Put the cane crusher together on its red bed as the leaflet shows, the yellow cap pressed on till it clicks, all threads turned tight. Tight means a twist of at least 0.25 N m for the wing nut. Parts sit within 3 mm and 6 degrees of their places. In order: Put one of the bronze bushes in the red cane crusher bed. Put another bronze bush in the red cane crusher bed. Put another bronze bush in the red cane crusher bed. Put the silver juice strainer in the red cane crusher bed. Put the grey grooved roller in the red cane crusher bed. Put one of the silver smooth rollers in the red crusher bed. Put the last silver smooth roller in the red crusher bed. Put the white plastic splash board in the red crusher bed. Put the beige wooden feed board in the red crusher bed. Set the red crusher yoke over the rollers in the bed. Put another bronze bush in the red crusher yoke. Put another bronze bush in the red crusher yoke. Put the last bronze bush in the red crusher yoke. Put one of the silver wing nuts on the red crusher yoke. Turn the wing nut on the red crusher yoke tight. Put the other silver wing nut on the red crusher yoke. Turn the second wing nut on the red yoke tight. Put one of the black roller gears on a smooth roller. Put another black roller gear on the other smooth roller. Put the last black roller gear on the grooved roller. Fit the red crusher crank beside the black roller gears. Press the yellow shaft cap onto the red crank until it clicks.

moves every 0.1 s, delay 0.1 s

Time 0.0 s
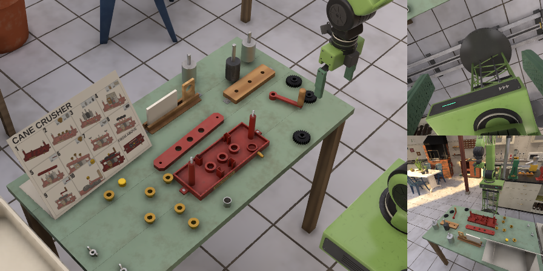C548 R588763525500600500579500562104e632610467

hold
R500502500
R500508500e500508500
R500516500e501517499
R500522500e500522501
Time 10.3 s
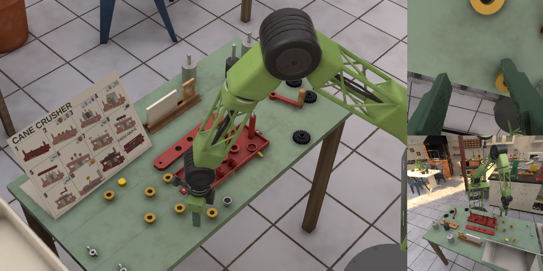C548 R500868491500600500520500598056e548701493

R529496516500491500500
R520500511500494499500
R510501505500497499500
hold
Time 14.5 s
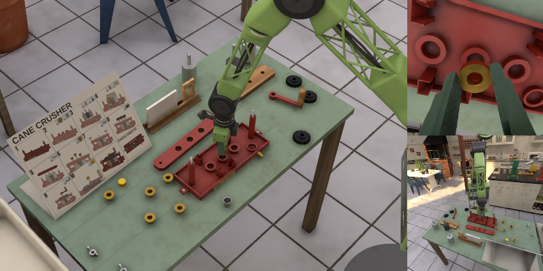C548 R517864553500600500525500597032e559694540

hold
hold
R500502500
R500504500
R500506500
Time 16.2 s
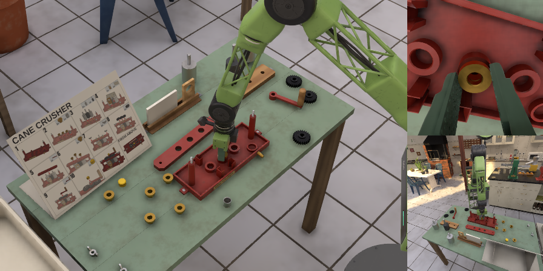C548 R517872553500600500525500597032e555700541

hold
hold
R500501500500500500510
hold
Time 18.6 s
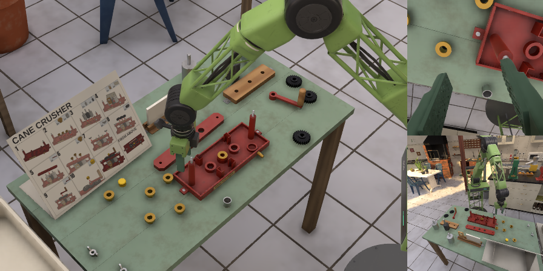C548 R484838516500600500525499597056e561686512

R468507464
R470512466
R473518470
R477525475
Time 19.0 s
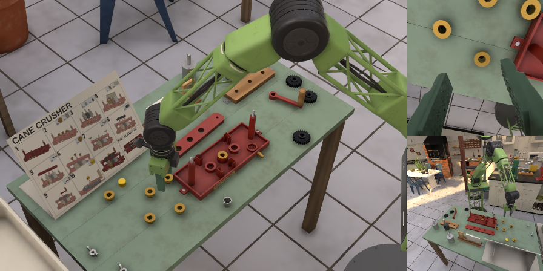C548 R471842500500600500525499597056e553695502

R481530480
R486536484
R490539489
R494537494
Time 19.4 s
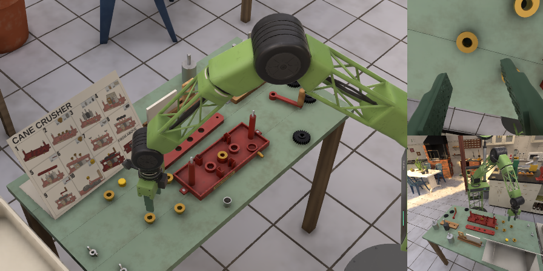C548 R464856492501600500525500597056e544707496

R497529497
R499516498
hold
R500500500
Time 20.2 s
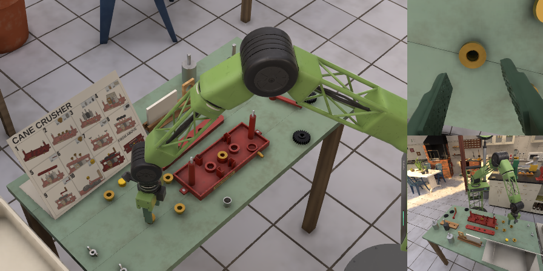C548 R462866491500600500526500597056e538715495

R492514502
R493518502
R498516501
R500514500
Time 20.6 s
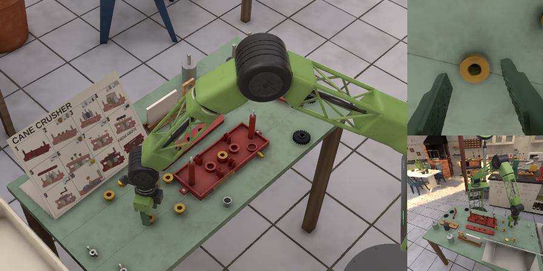C548 R460872492501600500526500597056e535720495

R500512500
hold
R500502500
R500500500500500500466
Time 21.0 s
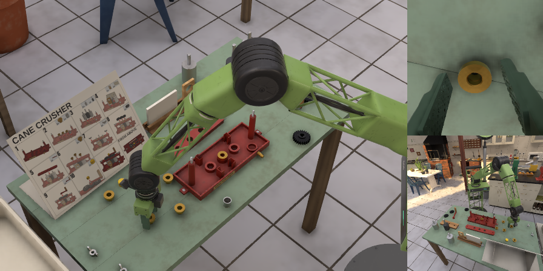C548 R460876492500600500526500597056e533723495

hold
hold
hold
hold
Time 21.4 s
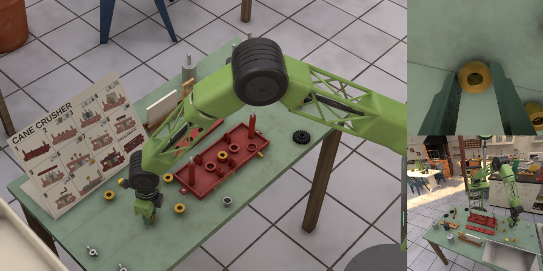C548 R460876492500600500526500597033e533723495

hold
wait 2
R500488500
R501476501
R505463505
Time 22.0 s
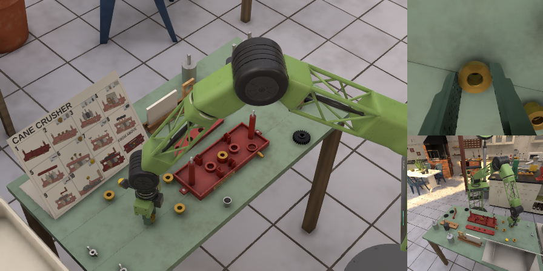C548 R460874492500600500526500597033e534722495

R509458510
R515457516
R520459522
R525463528
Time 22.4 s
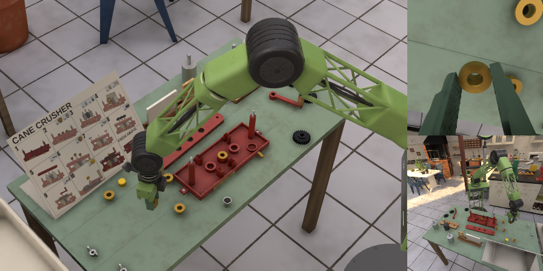C548 R464857496500600500526500597033e542709498

R529467531500499500500
R532472534
R534476536
R535478537
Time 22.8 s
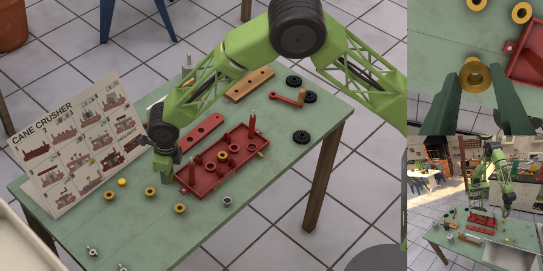C548 R476843509499600500525500597033e554694506

R535480537
R533484535
R530489533
R527498529
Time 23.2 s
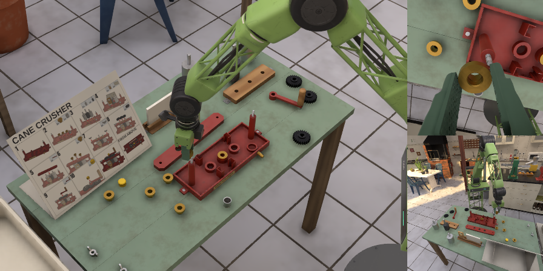C548 R491834525499600500525500597033e565683516

R525507526
R521517523
R517525519
R513533514
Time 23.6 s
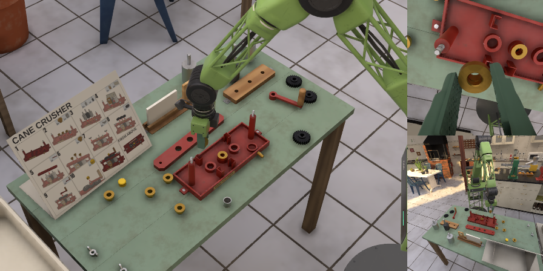C548 R502837537500600500525500597033e569680524

R510539511
R507546508
R505550506
R503543502
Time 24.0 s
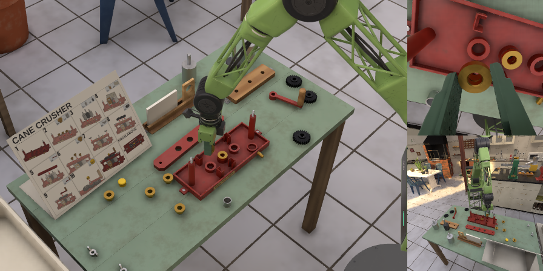C548 R506854542500600500525500597033e561689530

R502529501
R501514500
hold
hold
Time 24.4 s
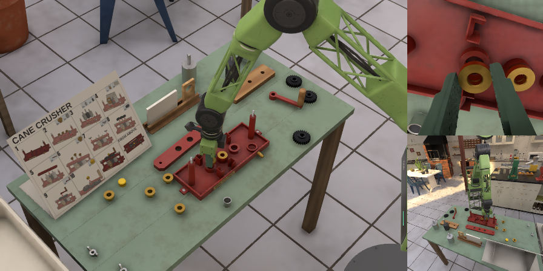C548 R507868543500600500525500597033e553699532

hold
R499500500
R499502500
R500503499
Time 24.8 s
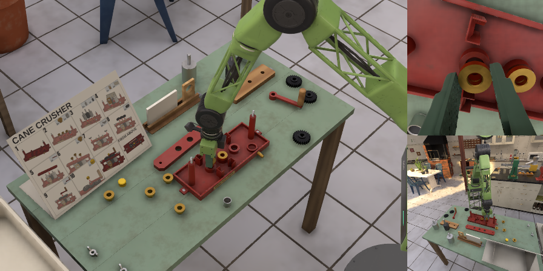C548 R507868543500600500525500597033e553699532

R500505499
R500505500
R500506500
R500506500
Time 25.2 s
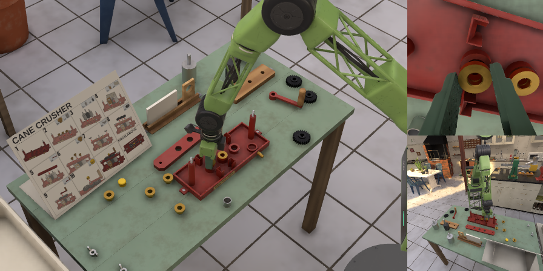C548 R507869543500600500525500597033e552700532

R500506500
R500505500499500500500
R500505500
hold
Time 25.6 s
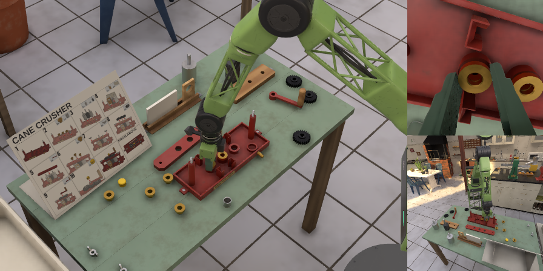C548 R507872543500600500525500597033e550702533

hold
hold
hold
R500501500500500500510
hold
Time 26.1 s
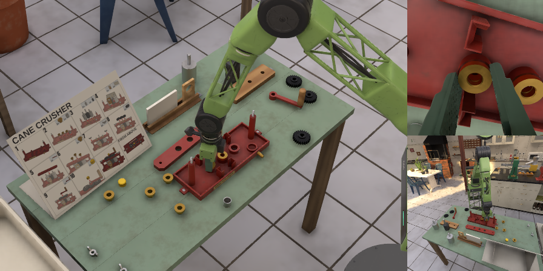C548 R507873543500600499525501597033e550703533

hold
hold
R500495500500500500513
R500485500
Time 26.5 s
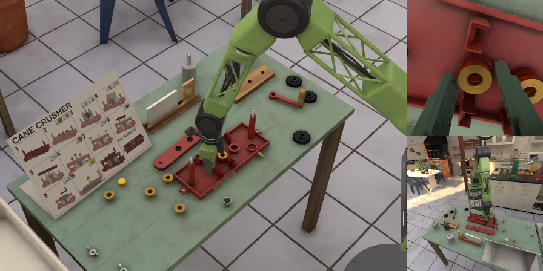C548 R507873543500600499525501597043e550703533

R500472499
R499459496
R496451493
R494451489
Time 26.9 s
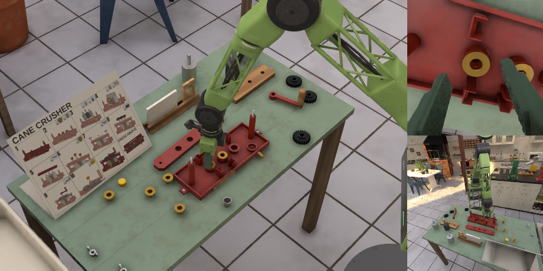C548 R507862542500600499525501597056e556695531

R491457484
R488464479
R485471473
R483480468
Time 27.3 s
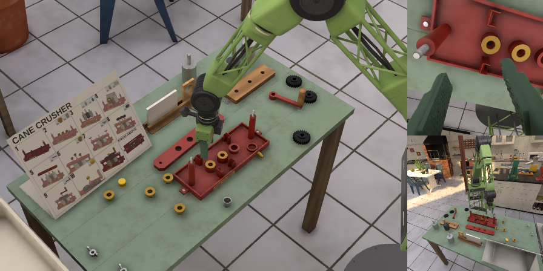C548 R503842535500600500525500597056e566683524

R481487464
R480495461
R479503461
R480512464
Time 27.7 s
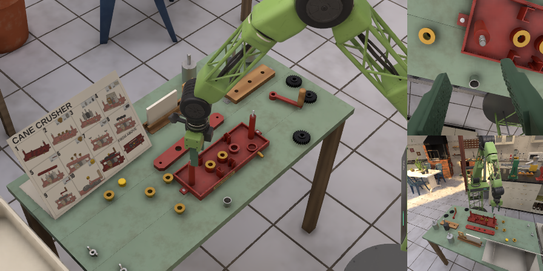C548 R495836520500600500525500597056e566682513

R483519468
R486529473
R488537478
R491544484
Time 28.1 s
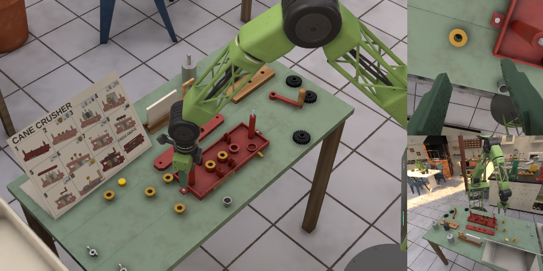C548 R488844506500600500525500597056e558689504

R495545489
R498539495
R499527499
R500513500
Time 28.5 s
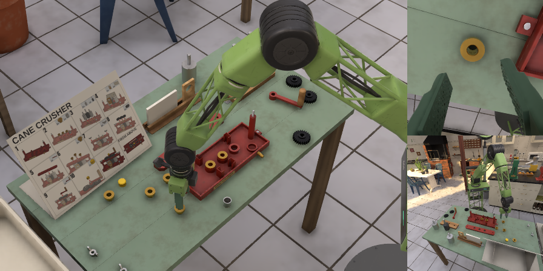C548 R485863500500600500525500597056e547702501

hold
hold
hold
R496507501
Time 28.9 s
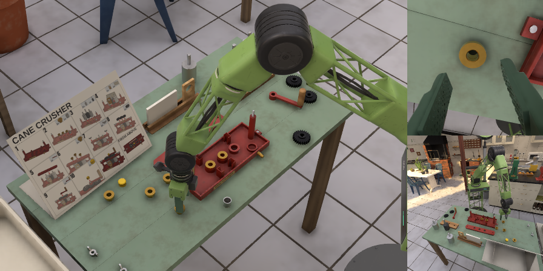C548 R485866500500600499525501597056e545704501

R492514501501501500500
R494518501
R498516500
R499513501
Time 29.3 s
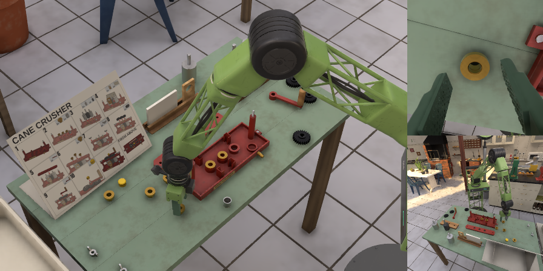C548 R483871501500600500526500597056e542708501

R499512500
R500506500
hold
R500500500
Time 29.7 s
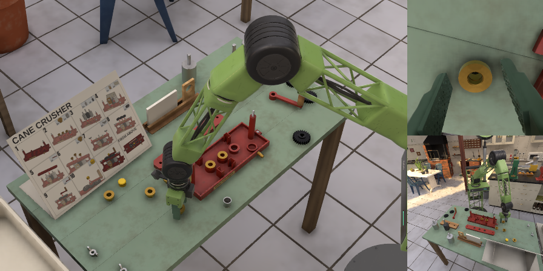C548 R483876501500600500526500597056e540712501

R500500500500500500466
R500500500
hold
hold
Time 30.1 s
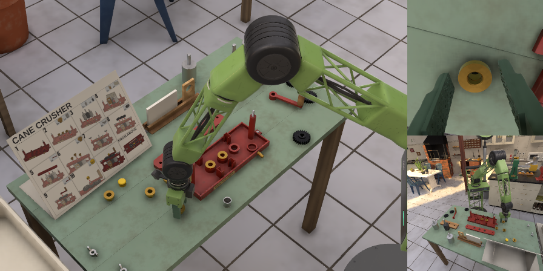C548 R483876501500600500526500597038e540712501

hold
hold
hold
hold
R500490500
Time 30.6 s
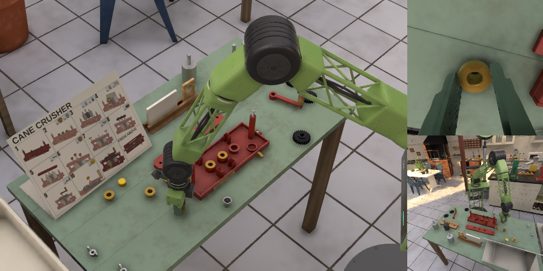C548 R483876501500600500526500597033e540712501

R500478500
R501463501
R502455503
R504451506
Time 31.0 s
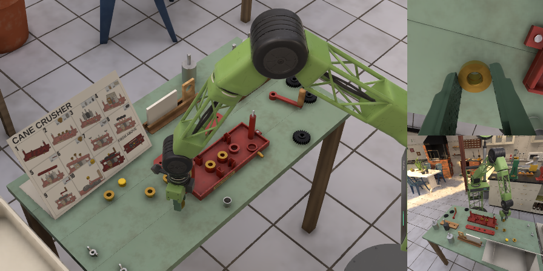C548 R483867501500600500526500597033e544705501

R506454508
R508460511
R510465513
R512471516
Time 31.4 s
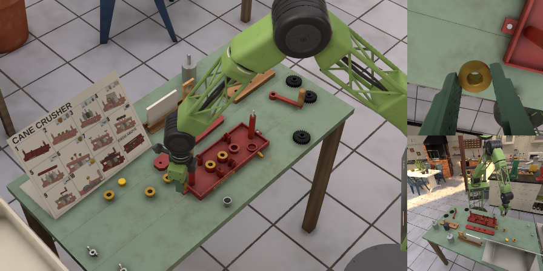C548 R486845505500600500526500597033e558689504

R515477520
R517485524
R519491526
R522500530
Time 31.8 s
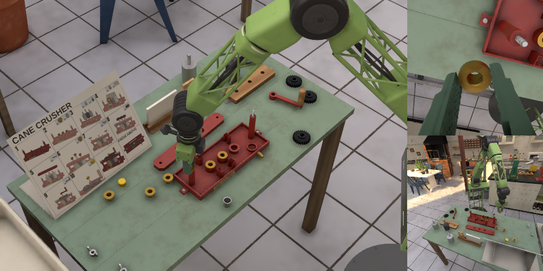C548 R492837513500600500526500597033e564683509

R524506534
R527512537
R529515538
R529516539500499500500
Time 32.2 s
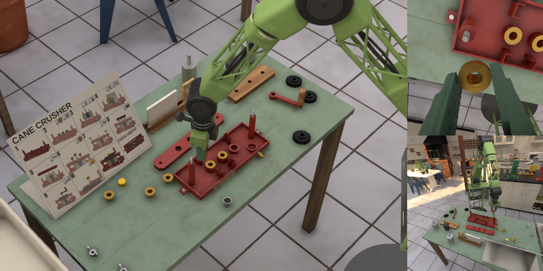C548 R502839528500600500526500597033e567681518

R528517540
R528518540
R529519539
R528522537
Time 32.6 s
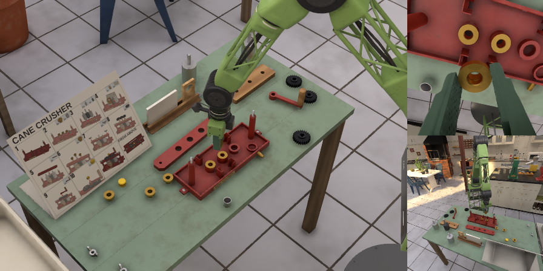C548 R514847545500600500525500597033e569682531

R525526534
R520530528
R515530522
R510528513
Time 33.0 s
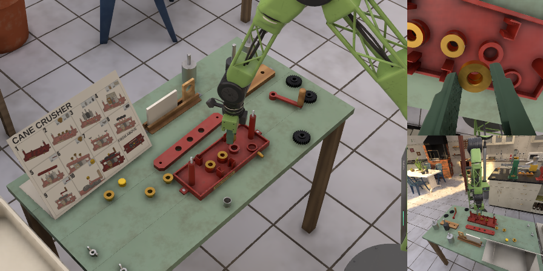C548 R525858560500600500525500597033e567688544

R505523505
R501513501
hold
hold
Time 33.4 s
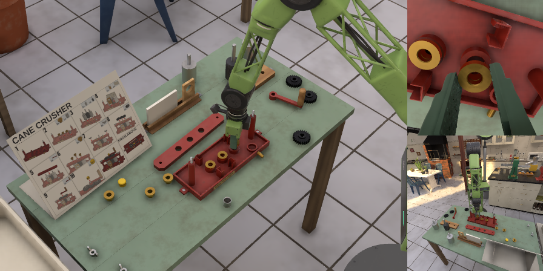C548 R528868563500600500525500597033e562695550

R500499500
hold
R500501500
R500503500
R500505500
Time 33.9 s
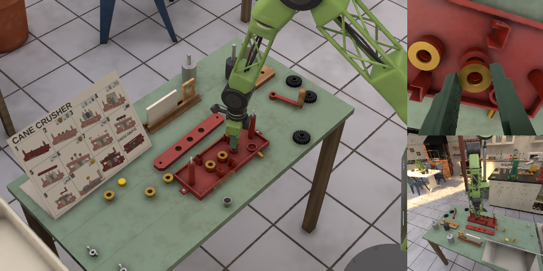C548 R528868563500600500525500597033e562695550

R500505500
R500506500
R500506500
R500506500
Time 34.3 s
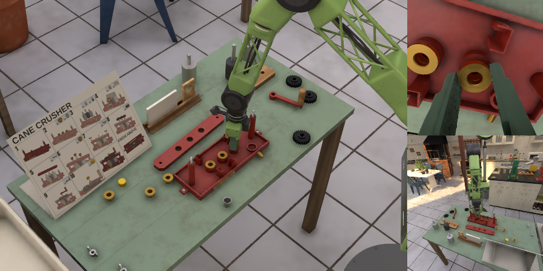C548 R528870563500600500525500597033e561697550

R500505500
R500505500
hold
R500501500
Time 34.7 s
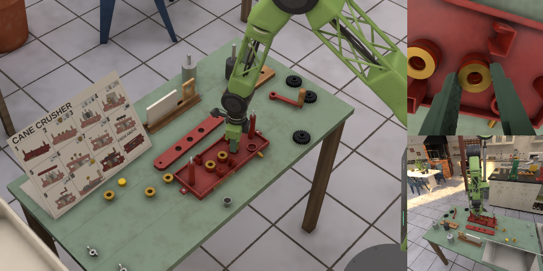C548 R528872563500600500525500597033e559699551

hold
hold
R500500500500500500510
hold
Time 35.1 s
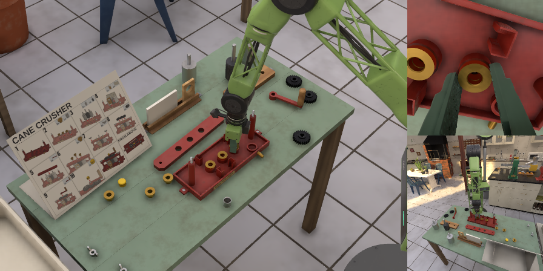C548 R528873563500600500525500597033e559699551

hold
hold
hold
R500493500
R500483499500500500505
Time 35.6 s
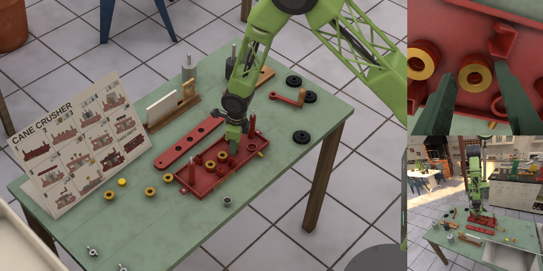C548 R528873563500600500525500597043e559699551

R500476492500497500500
R499476484500494500500
R496481472500490500500
R496487461500486500500
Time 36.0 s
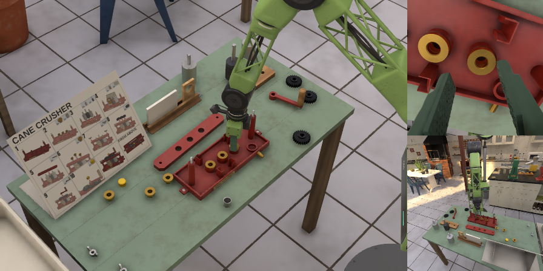C548 R527864560500600500521500598048e564692546

R495494453500483500500
R495500450500481500500
R495504448500481499500
R495507448500481499500
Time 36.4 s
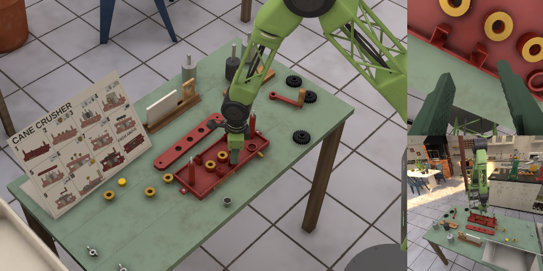C548 R525861541500600500497500600048e563688531

R495507448499481500500
R495508449499481500500
R496507458500484500500
R497507468500489500500
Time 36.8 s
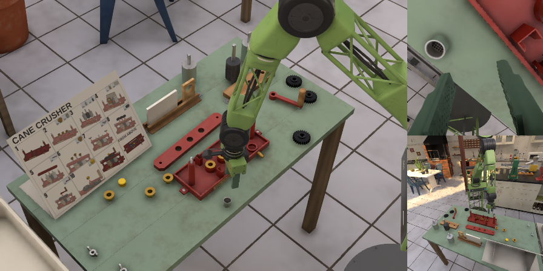C548 R524864518500600500468500595048e558690515

R498504483499494500500
R499502494
hold
R500500500
